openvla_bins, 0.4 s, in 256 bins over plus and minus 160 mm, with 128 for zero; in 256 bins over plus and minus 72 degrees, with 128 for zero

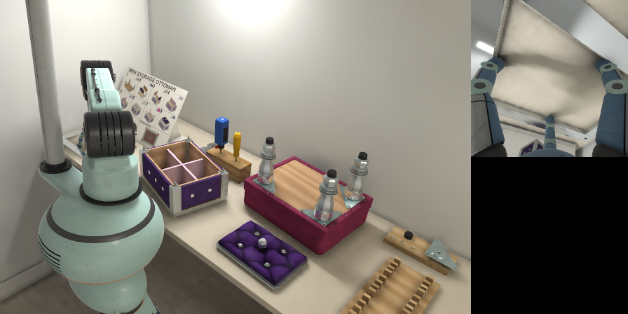R -601 -55 1764, -6 86 51, -73 -39 56, 142, tips 0 -83 144, 72 44 145, -71 43 146. Base. Camera 903, 6 -86 -51

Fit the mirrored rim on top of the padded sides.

129 116 121 128 128 128 255 128 119 124 126 128 129 133 125 133 128 128 128
